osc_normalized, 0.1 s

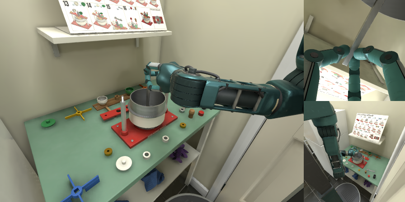R 405 90 1041, 96 9 -26, -9 100 0, 4, tips 0 -17 152, 6 4 149, -6 3 150. Base. Camera 1 360 1237, 68 -50 -53, -55 -83 6

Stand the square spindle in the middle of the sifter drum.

[0.000, -0.001, -0.018, 0.000, 0.000, 0.000, 0.86, 0.000, 0.000, 0.000, 0.000, 0.000, 0.000, 0.000, 0.000, 0.000, 0.000, 0.000, 0.000]
